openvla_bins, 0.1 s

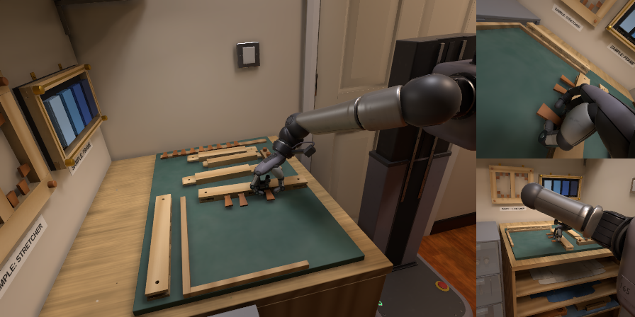R 83 99 711, 10 97 21, -99 12 -9, 16, tips 14 20 91, 14 59 92, 6 36 62, -8 34 55. Base. Camera 449, -8 -88 -46

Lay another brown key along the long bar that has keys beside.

127 125 127 128 128 128 50 128 128 128 128 128 128 128 128 128 128 128 128 128 128 128
